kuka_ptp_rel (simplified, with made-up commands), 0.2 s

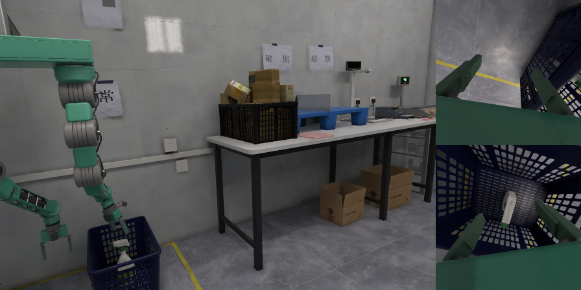R joints 13 -20 14 70 3 -70 80, 287 -362 336, 3 -26 -97, -92 -39 7, 104. L joints -42 30 -8 26 15 -57 57, 325 -55 294, 0 0 -100, 0 -100 0, 104. Torso joints 105. Base. Camera -1161 -151 1047, 84 -51 -18, -53 -85 -5

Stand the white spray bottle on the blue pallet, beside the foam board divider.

R: PTP_REL {A1 -1.64, A2 0.75, A3 -0.17, A4 -1.12, A5 -1.45, A6 -0.85, A7 11.10}
L: PTP_REL {A1 0.02, A2 0.11, A3 -0.05, A4 -0.11, A5 -0.03, A6 0.07, A7 -0.03}
